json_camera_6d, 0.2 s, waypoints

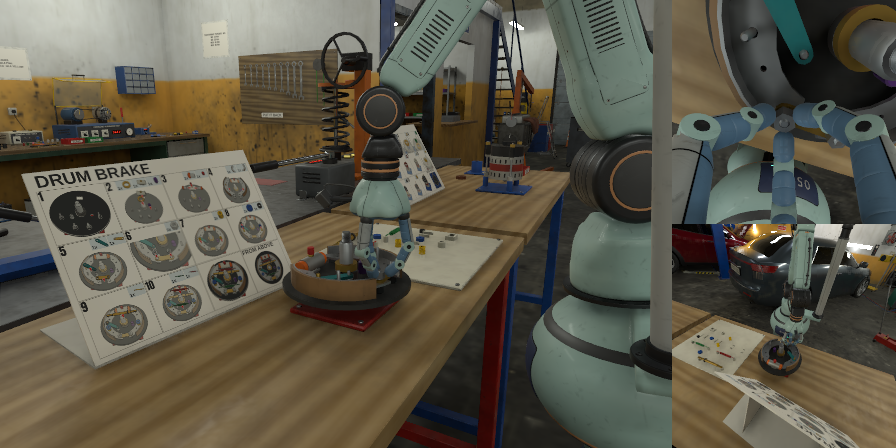R 71 72 780, 1 97 25, 61 -21 77, 17, tips 0 -16 146, 14 9 146, -15 8 146. Base. Camera 355, -1 -97 -25
{"arm": {"position": [0.071, 0.072, 0.780], "rotation": [-0.794, -0.144, 0.590, 0.608, -0.208, 0.767], "gripper": 0.017, "thumb": [0.000, -0.016, 0.146], "index": [0.014, 0.009, 0.146], "middle": [-0.015, 0.008, 0.146]}, "base": [0.000, 0.000, 0.000]}

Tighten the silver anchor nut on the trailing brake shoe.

{"arm": {"position": [0.071, 0.068, 0.779], "rotation": [-0.988, -0.029, 0.153, 0.155, -0.252, 0.955], "gripper": 0.016, "thumb": [0.000, -0.016, 0.146], "index": [0.014, 0.008, 0.146], "middle": [-0.014, 0.008, 0.146]}, "base": [0.000, 0.000, 0.000]}
